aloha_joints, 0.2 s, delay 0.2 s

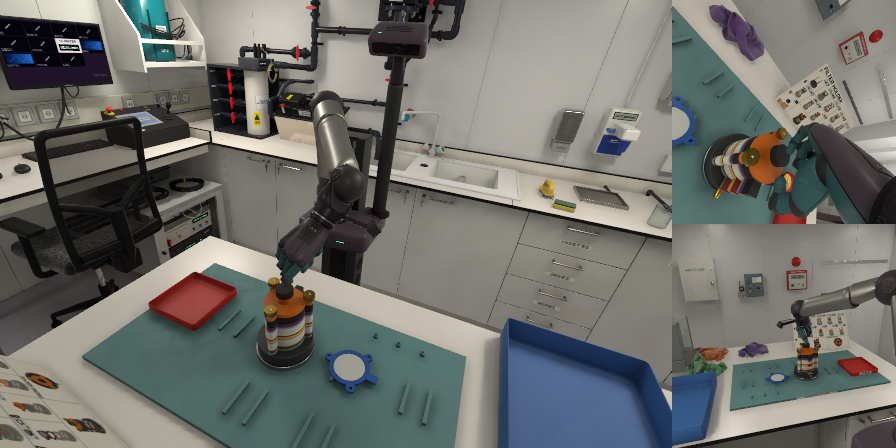R joints -13 26 21 82 -51 61 50, 593 167 208, -4 -33 -94, 100 -8 -1, 20, tips 17 22 107, 17 71 108, 6 43 74, -10 40 66, -21 39 59. Torso joints 696. Base. Camera 1087 473 661, -81 -35 -47, -43 90 6
[-0.230, 0.452, 0.371, 1.426, -0.896, 1.064, 0.869, 0.21, 0.017, 0.022, 0.107, 0.017, 0.071, 0.108, 0.006, 0.043, 0.074, -0.010, 0.040, 0.066, -0.021, 0.039, 0.059, 0.696, 0.000, 0.000, 0.000]

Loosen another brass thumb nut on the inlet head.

[-0.355, 0.561, 0.329, 1.321, -0.929, 1.227, 1.066, 0.21, 0.016, 0.021, 0.106, 0.017, 0.071, 0.108, 0.006, 0.043, 0.074, -0.010, 0.040, 0.066, -0.021, 0.039, 0.059, 0.696, 0.000, 0.000, 0.000]
